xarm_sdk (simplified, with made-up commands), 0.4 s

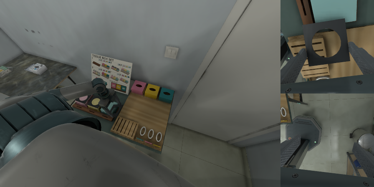R 352 -329 551, 0 0 -100, 0 -100 0, 128. L 341 388 120, 4 -22 -97, 98 19 0, 103. Base. Camera 116 38 838, 50 30 -81, 52 -86 0
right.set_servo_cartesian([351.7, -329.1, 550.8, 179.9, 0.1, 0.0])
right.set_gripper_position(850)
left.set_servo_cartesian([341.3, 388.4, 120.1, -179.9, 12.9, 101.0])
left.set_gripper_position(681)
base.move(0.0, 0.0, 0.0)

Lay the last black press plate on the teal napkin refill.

right.set_servo_cartesian([351.5, -329.2, 550.8, 179.9, 0.1, 0.0])
left.set_servo_cartesian([353.0, 445.9, 109.9, -180.2, -7.3, 101.0])
left.set_gripper_position(596)
base.move(0.0, 0.1, 0.0)
